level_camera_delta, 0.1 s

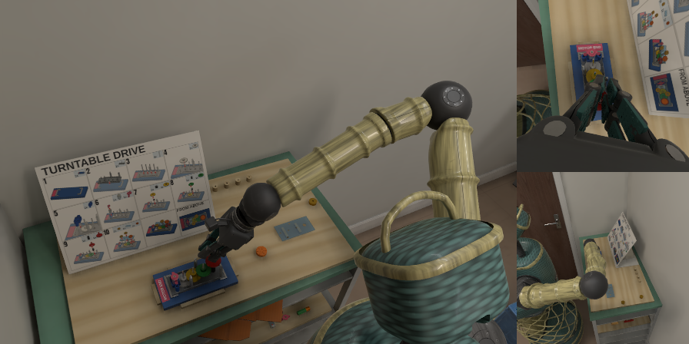R -49 930 619, -50 86 -3, -3 1 100, 8. Camera 1059, 6 71 70, 100 -8 0

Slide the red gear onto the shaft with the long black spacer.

R500500500500500500498
